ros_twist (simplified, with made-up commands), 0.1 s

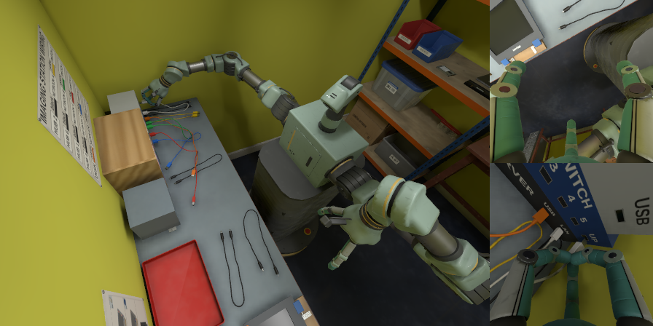R 550 -694 890, 66 -23 -71, 17 -88 44, 0, tips 0 -8 133, 5 3 131, -7 7 134. L 270 333 1126, 0 0 -100, 0 -100 0, 142, tips 0 82 147, 71 -41 147, -71 -41 147. Base. Camera 630 328 1714, -34 -45 -82, -86 49 9

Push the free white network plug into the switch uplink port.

right_twist: {linear: {x: 0.000, y: 0.017, z: 0.006}, angular: {x: -0.01, y: -0.13, z: 0.13}}
right_gripper: {position: 0.000}
right_thumb: {thumb_x: 0.000, thumb_y: 0.000, thumb_z: 0.000}
right_index: {index_x: 0.000, index_y: 0.000, index_z: 0.000}
right_middle: {middle_x: 0.000, middle_y: 0.000, middle_z: 0.000}
left_twist: {linear: {x: 0.000, y: 0.000, z: 0.000}, angular: {x: 0.00, y: 0.00, z: 0.00}}
left_gripper: {position: 0.142}
left_thumb: {thumb_x: 0.000, thumb_y: 0.000, thumb_z: 0.000}
left_index: {index_x: 0.000, index_y: 0.000, index_z: 0.000}
left_middle: {middle_x: 0.000, middle_y: 0.000, middle_z: 0.000}
cmd_vel: {linear: {x: 0.000, y: 0.000}, angular: {z: 0.00}}
